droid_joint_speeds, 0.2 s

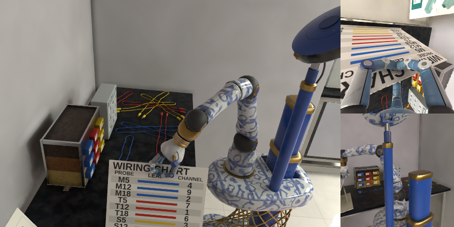R joints -38 14 1 87 -20 55 86, 526 287 256, 50 4 -86, 68 -64 36, 1, tips 0 -7 132, 4 2 132, -12 6 132. Torso joints 468. Base. Camera 648 1104 990, -16 -85 -50, -99 14 7

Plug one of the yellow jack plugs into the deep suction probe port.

[0.11, -0.21, -0.04, 0.41, 0.03, -0.25, -0.09, 0.95, 0.000, 0.000, 0.000, 0.000, 0.000, 0.000, 0.000, 0.000, 0.000, 0.000, 0.000, 0.000, 0.00]
